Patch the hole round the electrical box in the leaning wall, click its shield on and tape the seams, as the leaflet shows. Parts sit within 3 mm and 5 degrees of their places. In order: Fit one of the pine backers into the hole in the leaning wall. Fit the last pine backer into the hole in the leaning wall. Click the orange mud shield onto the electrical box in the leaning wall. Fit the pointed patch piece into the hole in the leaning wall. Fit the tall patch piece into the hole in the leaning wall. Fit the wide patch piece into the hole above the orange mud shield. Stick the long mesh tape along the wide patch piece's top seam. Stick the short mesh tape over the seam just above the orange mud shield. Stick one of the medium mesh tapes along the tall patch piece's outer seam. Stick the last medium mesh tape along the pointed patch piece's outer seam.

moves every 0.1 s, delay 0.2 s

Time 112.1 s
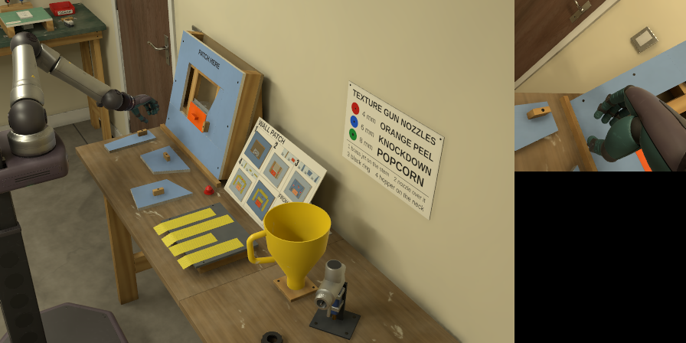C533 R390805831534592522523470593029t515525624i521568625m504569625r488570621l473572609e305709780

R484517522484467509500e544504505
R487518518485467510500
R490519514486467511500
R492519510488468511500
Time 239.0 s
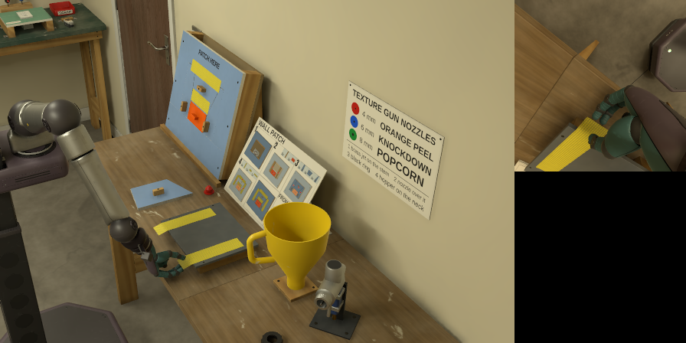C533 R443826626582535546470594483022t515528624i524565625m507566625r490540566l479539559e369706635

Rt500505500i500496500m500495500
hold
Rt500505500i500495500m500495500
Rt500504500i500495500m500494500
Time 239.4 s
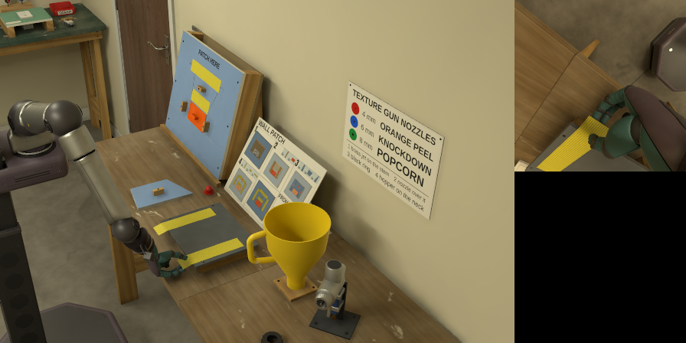C533 R443826627582535546470594483018t515530624i524564625m507564626r490540566l479539559e369706635

Rt500504500i500495500m500495500
Rt500504500i500495500m500494500
Rt500504500i500495500m500494500
Rt500504500i500495500m500494500
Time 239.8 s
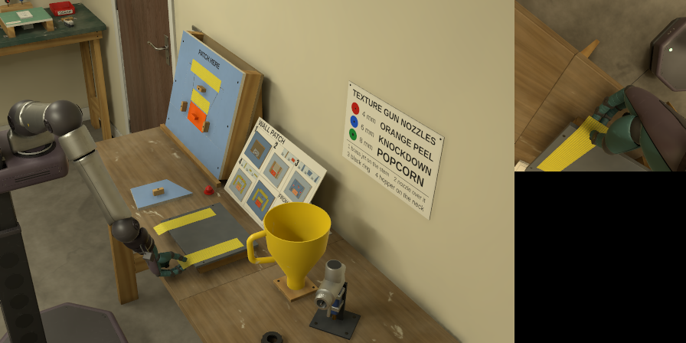C533 R443826627582535546470594483006t515536624i524558625m507557626r490540566l479539559e369706635

R500498501t500504500i500495500
R502491502t500503499i499499500m499498499
R505483504t501509497i499497498m499496497r500501498l500500499
R509474506t502513495i498495497m499494496r500500497l500500497
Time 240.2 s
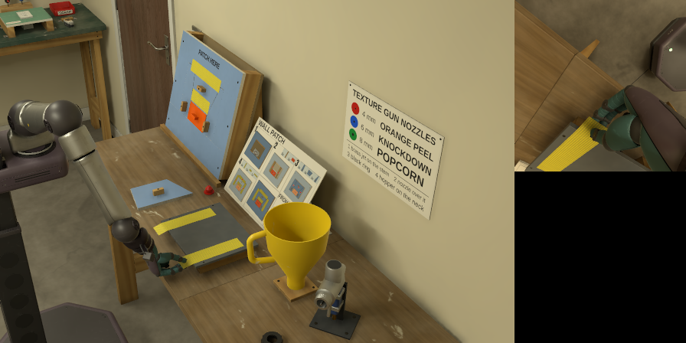C533 R443826627582535546470594483000t515538625i524553626m507552626r490540566l479539559e369706635

R512467508
R516460510t501513495i499494498m499492496r500500497
R521456513i499495498r500500497l501501498
R524451514l501501498
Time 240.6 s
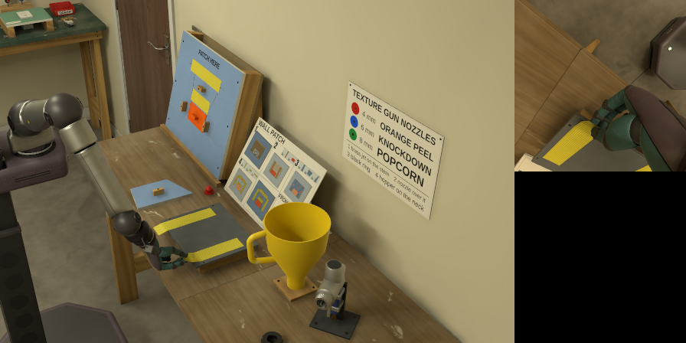C533 R446818628582534546470594483000t515541624i523552625m506552625r490540563l479539557e370699640

R527448516r500500497l501501498
R530445518l500500498
R533445520
R536444521r500501497l500500498
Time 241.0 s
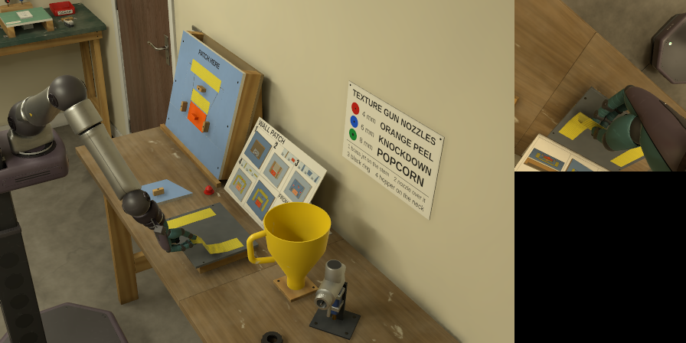C533 R454802633582535546470594483000t515541624i523552625m505552625r490540560l479540554e372689650

R537443522
R534445521
R530449518r499501499l500501499
R522459514
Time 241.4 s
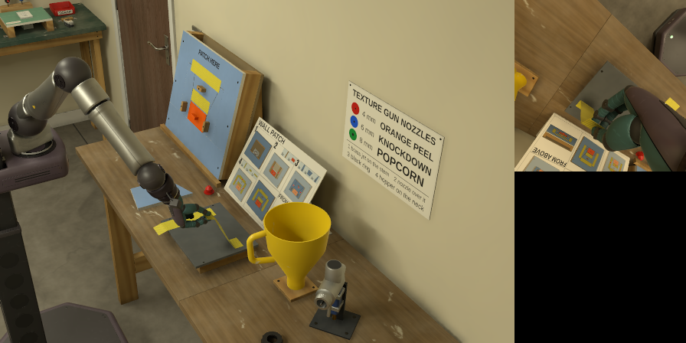C533 R466784639582535546470594483000t515541624i523552625m505551625r490541557l479540552e374682661

R515470509
R507483505m500493497r500502499l500501499
hold
hold
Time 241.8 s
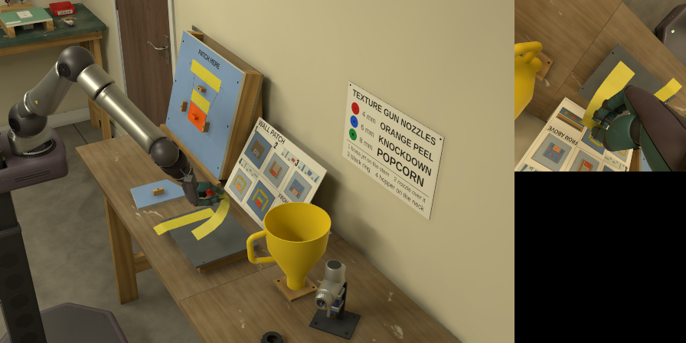C533 R473772644582535546470594483000t515541624i523552625m505551625r490542557l478541552e375680666

hold
hold
hold
hold
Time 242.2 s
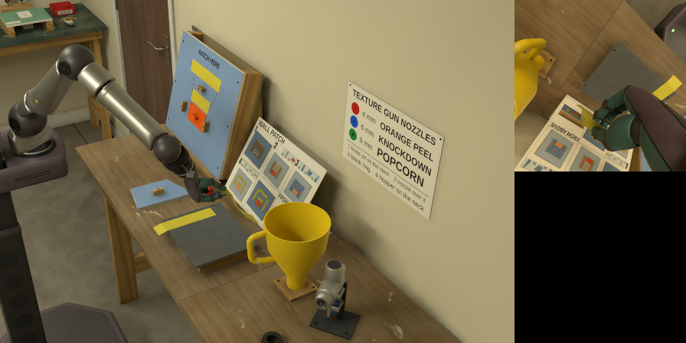C533 R474771644582535546470594483000t515541624i523552625m506551625r490543556l478542551e375680667

R497499500
hold
hold
hold
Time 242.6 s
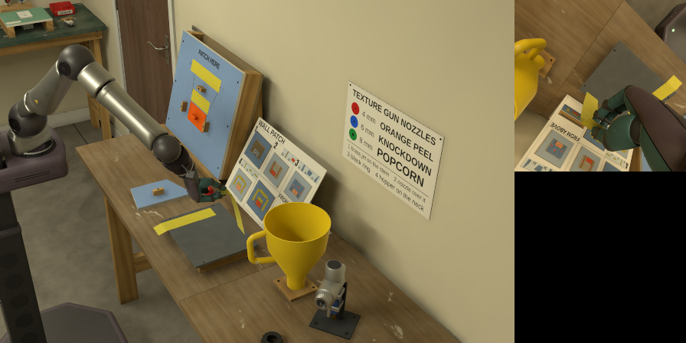C533 R474771644582535546470594483000t515541624i523552625m506551625r490543556l478542551e375679667

Rt500512496
hold
hold
R498492504493497499500
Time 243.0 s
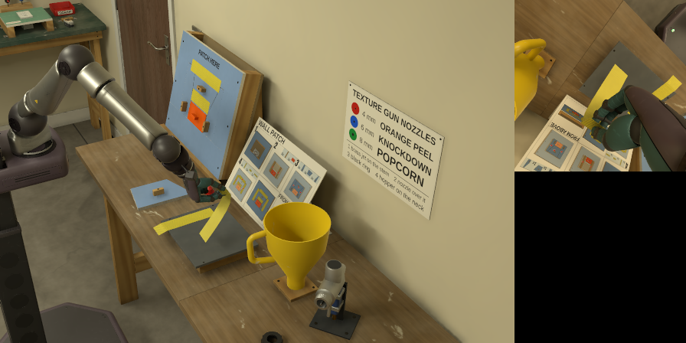C533 R474771644582534546470594483000t515541624i523552625m506551625r490543556l478542551e374679667

R498485508485494498500
R498476515476490496500
R498470524470488495500
R499465534467486495500
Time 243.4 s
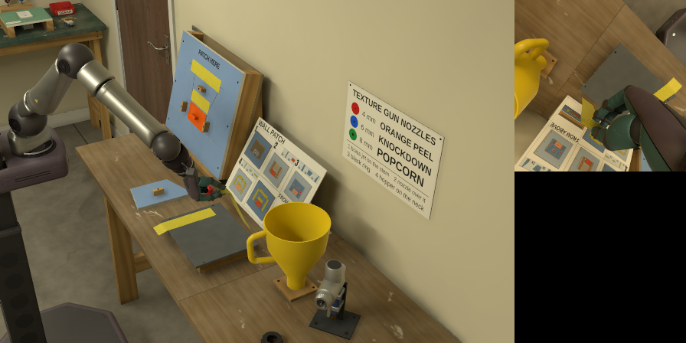C533 R474767645580539546473591470000t515541624i523552625m506551625r490543556l478542551e373676671

R499462545466484495500
R498461555466483495500
R497462563467482496500
R495464567469483496500
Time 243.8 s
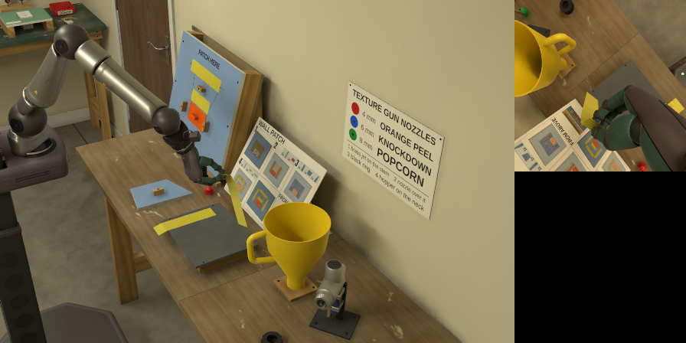C533 R473758656576550543484577439000t515541624i523552625m506551625r490543556l478542551e367666688

R493467569472483497500
R491471570474483497500e470488550
R489474571476483498500
R487478572477483498500
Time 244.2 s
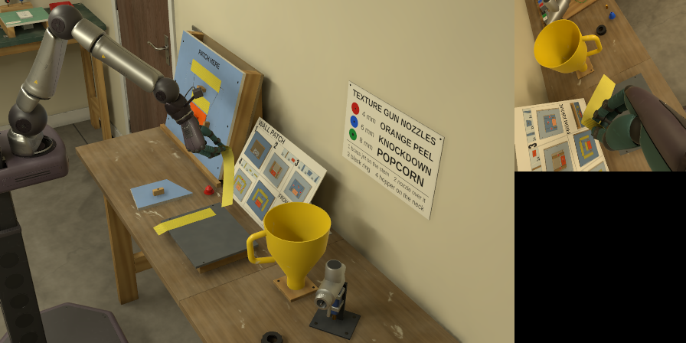C533 R472747677570561538501552415000t515541624i523552625m506551625r490543556l478542551e358661707

R485480573478483498500
R482483576479483499500
R479483579479482499500
R476486581479481499500
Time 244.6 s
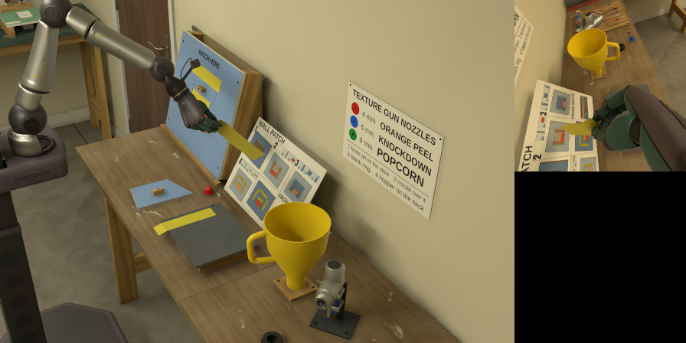C533 R467740703564570533521525406000t515541624i523552625m506551625r490543556l478542551e348659720

R473488582479480499500e468500524
R471492583479480500500e471500519
R468494582480480500500
R466497581481480501500
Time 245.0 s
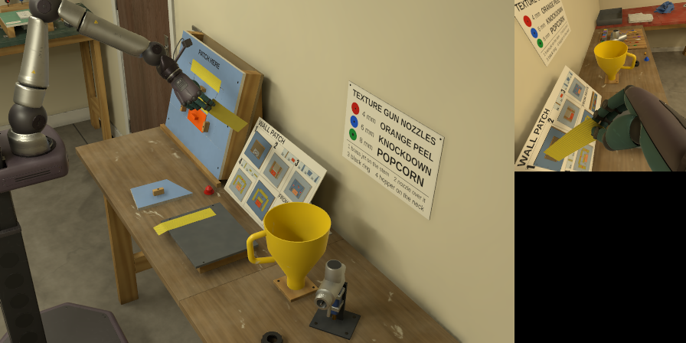C533 R460737726558576529539506408000t515541624i523552625m506551625r490543556l478542551e337659729

R465500580482479501500t499512495m500493496
R463502579482479501500
R461504579482479501500
R459507578483478502500
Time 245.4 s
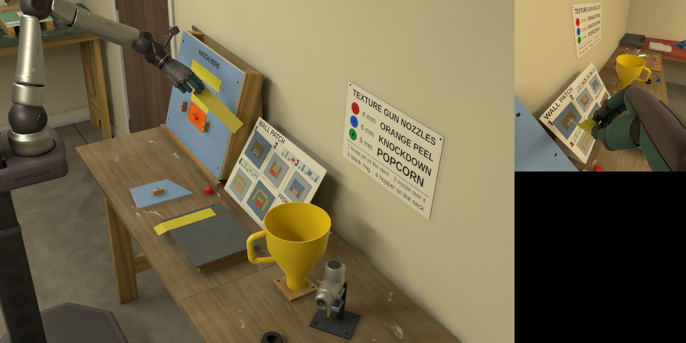C533 R449736753551582524559487420000t515541624i523552625m506551625r490543556l478542551e330660734

R458510576483478503500
R457512574484477503500
R455514573484477503500
R454515572484475504500
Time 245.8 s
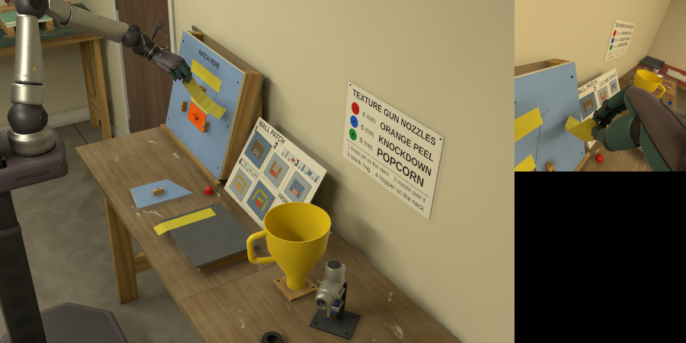C533 R436739778544588519576474440000t515541624i523552625m507551625r490543556l478542551e325662739

R453517571484474504500
R453520570484473505500
R454522568485472506500
R455523566485471507500
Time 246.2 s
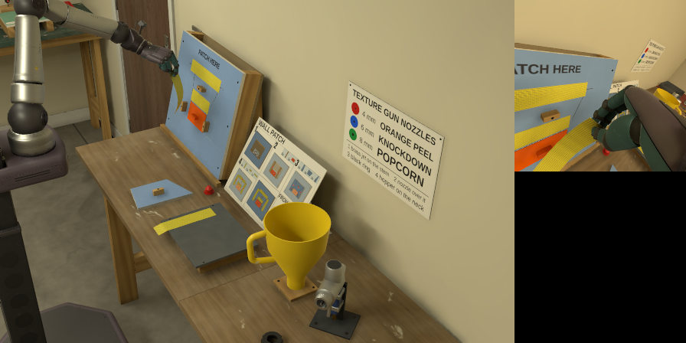C533 R421744802536592513590469469000t515541624i523552625m507551625r490543556l478542551e323665745

R458524562485470507500
R465525558486470507500
R474524554488472506500
R489520547492478504500
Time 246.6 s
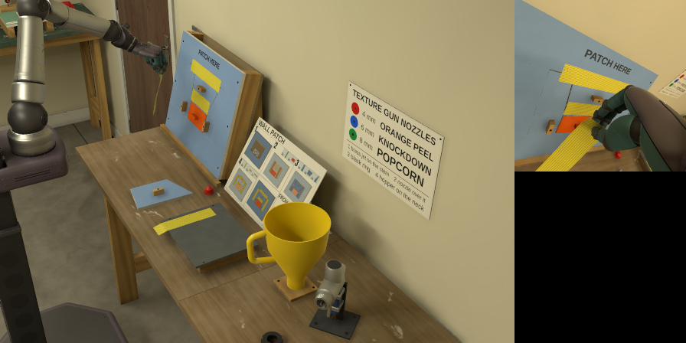C533 R406752824526596506596474505000t515541624i523552625m507551625r490543556l478542551e324669751

R505514539495485502500
R523506530499491498500
R535499522501496496500
R541495517503498494500
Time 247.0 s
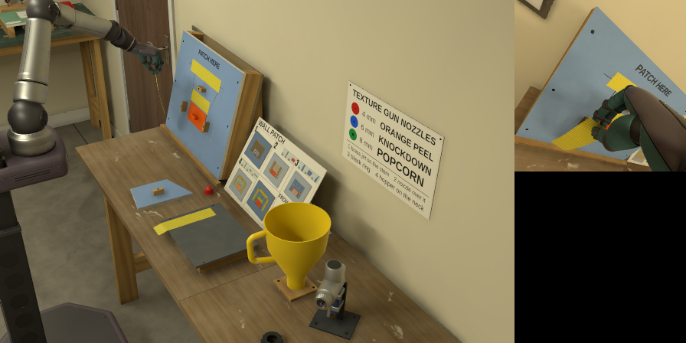C533 R403759840521598501593480530000t515541624i523552625m507551625r490543556l478542551e330675758

R542493514503499493500
R539492512503500492500
R533492510503500492500
R524493507503500493500e509512508
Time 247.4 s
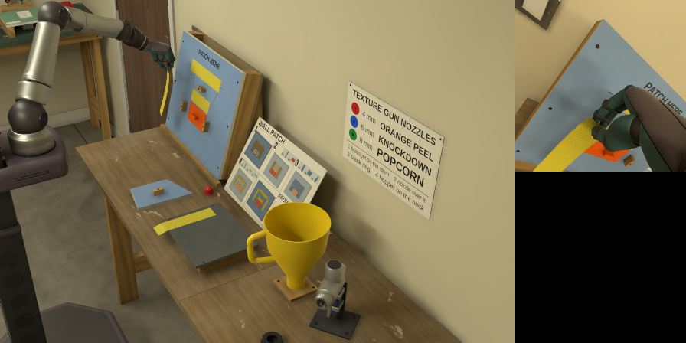C533 R418757846528596504591473532000t515541624i523552625m507551625r490543556l478542551e336681763

R516495504e506508505
R508497501501500497500e504505503
hold
hold
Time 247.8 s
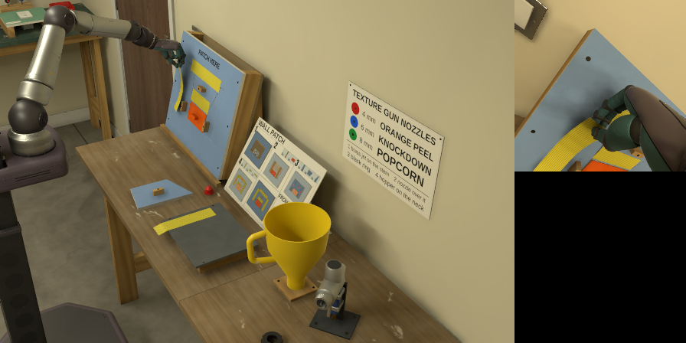C533 R424756849533594506589467531000t515541624i523552625m507551625r490543556l478542551e338684765

hold
hold
hold
R500499497
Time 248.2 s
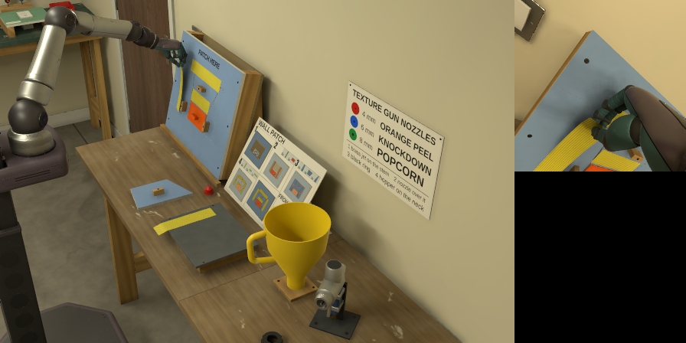C533 R425756849534594506589466531000t515541624i523552625m507551625r490543556l478542551e338684765

R501499496
hold
hold
hold
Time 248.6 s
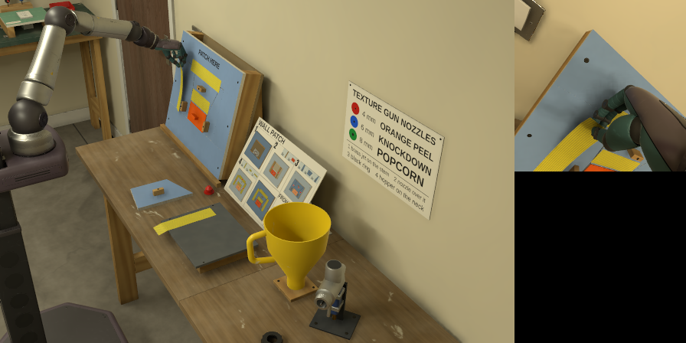C533 R425756849534594506589466531000t515541624i523552625m507551625r490543556l478542551e338684765

hold
R499499498500498500500
R499499498500497500500
R499499498500496500500
R499499499500496499500
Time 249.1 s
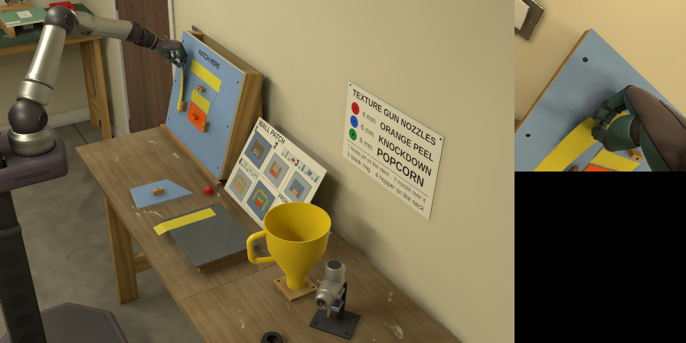C533 R425756848534594507588466533000t515541624i523552625m507551625r490543556l478542551e338684764

R499500499500496499500
R499500499499496499500
R499499499499496500500
R499499499499496500500
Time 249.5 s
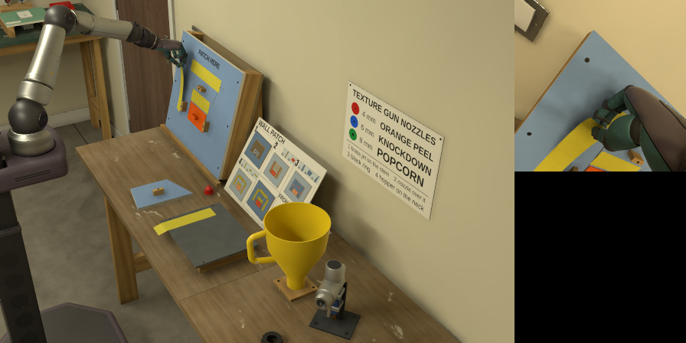C533 R425756849534594508587465536000t515541624i523552625m507551625r490543556l478542551e338683764

R499499498500496500500
hold
R499499499500498499500
Ri499496499m499493496
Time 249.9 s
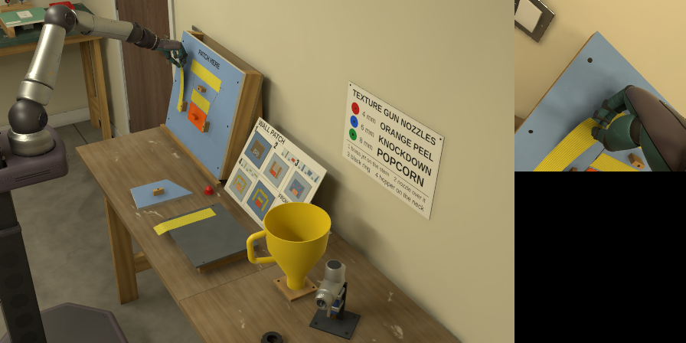C533 R425756849534594508585465540000t515541624i523552625m507551625r490543556l478542551e338682763

R499499499
hold
hold
R500499498501499501500
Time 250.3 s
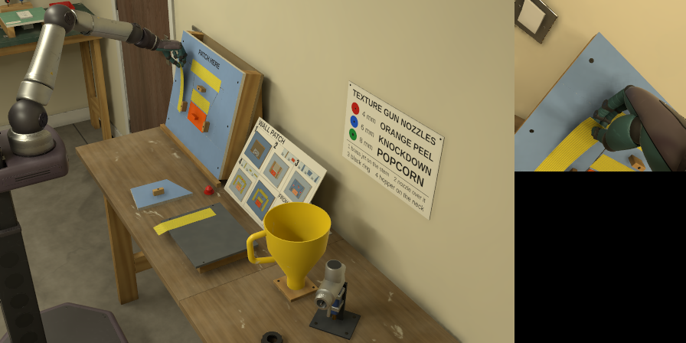C533 R425756849535593508584465541000t515541624i524553625m507551625r490543556l478542551e338682763

R500499498501498501500
hold
R500499498501497500500
R500499498501497500500
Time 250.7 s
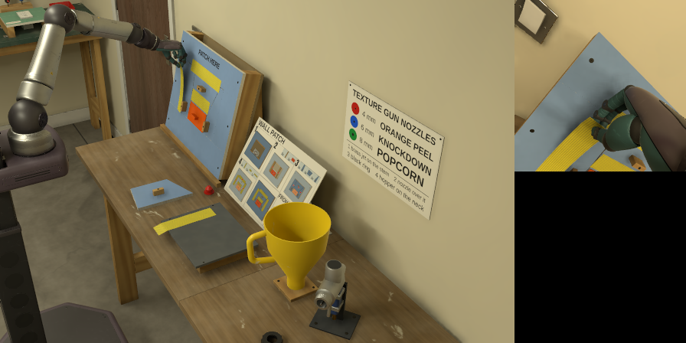C533 R425756849534594509584465542000t515541624i524553625m507551625r490543556l478542551e339682763

R500499497501497500500
R500499497501498501500
R500500497501498501500
hold
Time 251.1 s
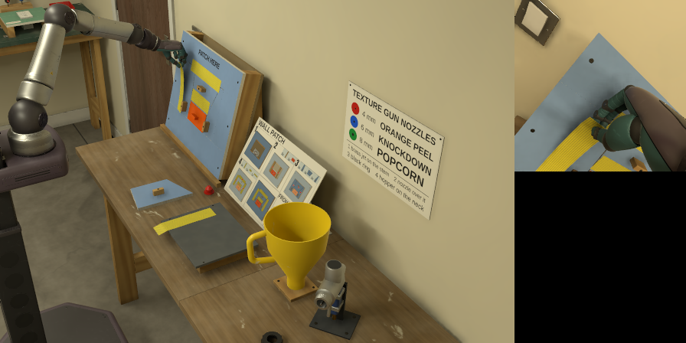C533 R425756849534594511583465544000t515541624i524553625m507551625r490543556l478542551e339681762

hold
hold
hold
R500498499
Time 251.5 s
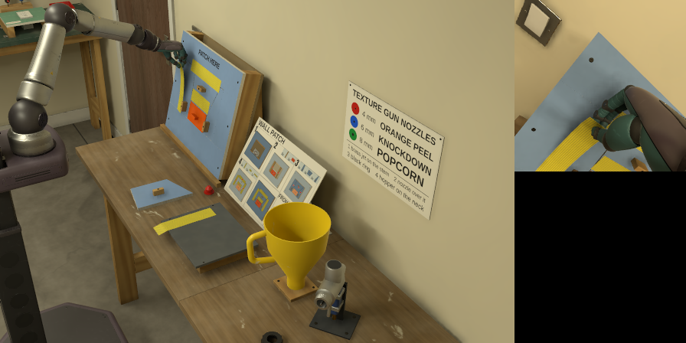C533 R425756849533594512582465545000t515541624i524553625m507551625r490543556l478542551e339681761

R500498499501499500500
hold
R501499498501498500500
R501499498501497500500
R501499498501497501500i499494498
R500499498501496501500
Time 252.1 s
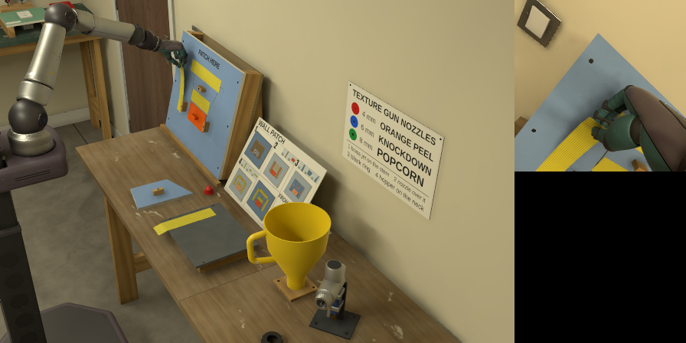C533 R426756849532594514581465546000t515541624i524553625m507551625r490543556l478542551e340680761

R500499497
R500499497501496500500
R501499497501496500500
R501499497501496500500
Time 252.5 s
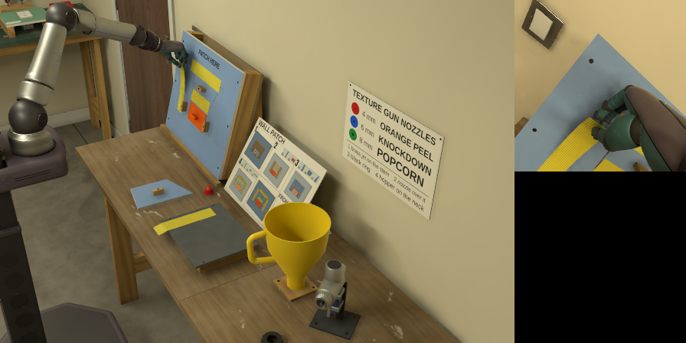C533 R426756849531594516580465550000t515541624i524552625m507551625r490543556l478542551e341679760

R501499497501496501500
R500500496501497501500
R499500496501497501500
R499501496
